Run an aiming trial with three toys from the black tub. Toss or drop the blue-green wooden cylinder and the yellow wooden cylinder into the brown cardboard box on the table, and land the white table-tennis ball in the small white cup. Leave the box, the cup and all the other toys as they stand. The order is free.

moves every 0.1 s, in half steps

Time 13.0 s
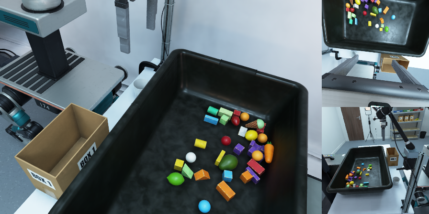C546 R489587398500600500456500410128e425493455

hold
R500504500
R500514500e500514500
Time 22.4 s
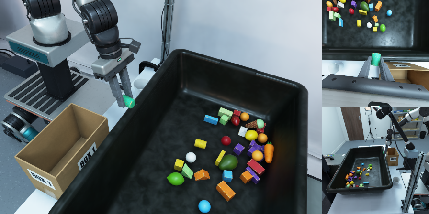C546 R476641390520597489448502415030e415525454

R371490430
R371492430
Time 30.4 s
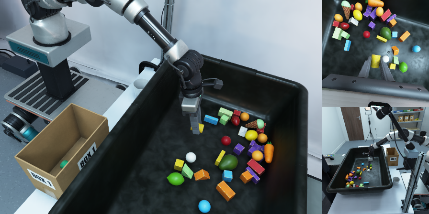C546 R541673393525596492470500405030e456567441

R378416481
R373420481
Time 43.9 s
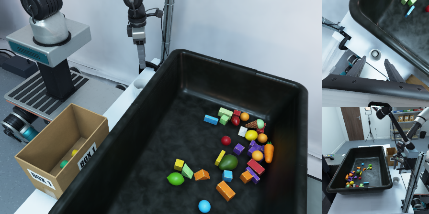C546 R489656468511599501506500400070e422521476

hold
hold
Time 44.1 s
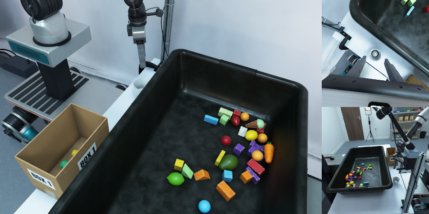C546 R489655468511599501506500400070e422521476

hold
hold
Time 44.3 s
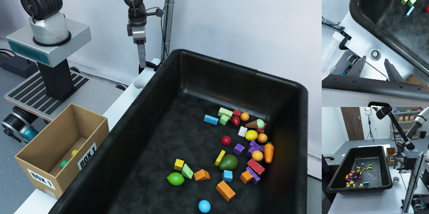C546 R489655468511599501506500400070e422521476

hold
hold
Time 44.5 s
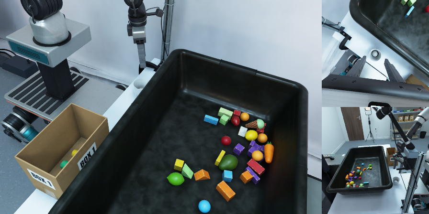C546 R489655468511599501506500400070e422521476

hold
hold
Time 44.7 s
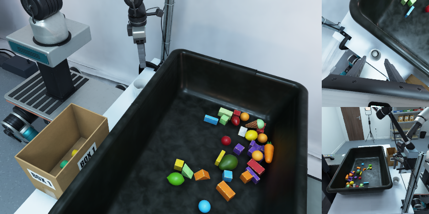C546 R489656468511599501506500400070e422521476

done
